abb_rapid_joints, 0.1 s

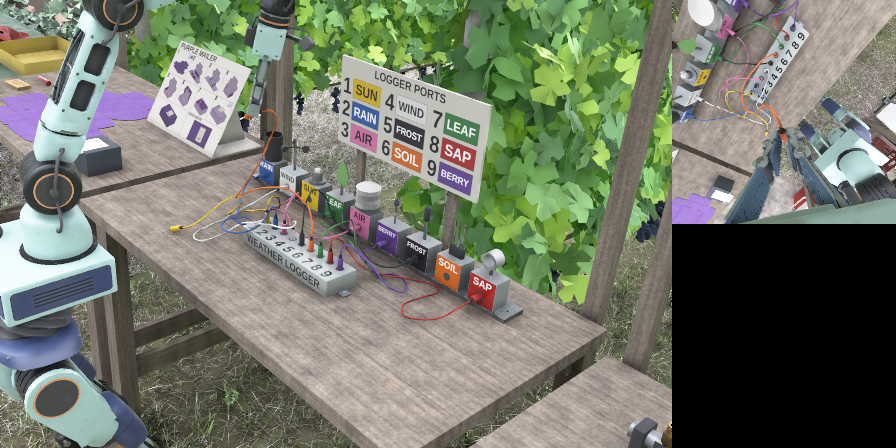R joints 16 18 7 73 4 100 31, 472 -52 389, -16 13 -98, -63 -78 0, 11. Torso joints 367. Base. Camera -453 -1362 922, 60 66 -45, 76 -65 5
MoveAbsJ [15.7,18.4,7.3,72.5,4.0,99.6,30.7], vmax, fine, tool0;
g_MoveTo 11.4;
Set_torso [367.4];
Set_base [0.0,0.0,0.0];

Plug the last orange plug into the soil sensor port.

MoveAbsJ [19.6,23.8,3.3,62.2,7.4,100.7,38.4], vmax, fine, tool0;
g_MoveTo 0.0;
Set_base [-0.1,0.0,0.0];
